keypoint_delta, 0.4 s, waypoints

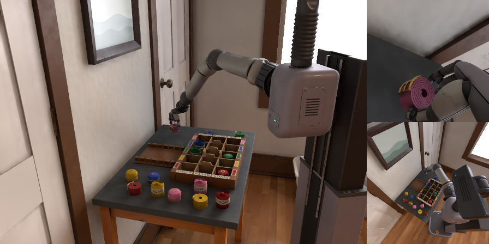R -58 619 1550, -1 100 0, -59 -1 80, 33, tips 13 7 105, 12 68 105, 5 37 56, -8 34 51. Base. Camera 679, -1 36 93, 100 2 0

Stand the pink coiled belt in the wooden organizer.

R568456450495500510512501487t500518498i502482497m500500497r500501498 B500500500
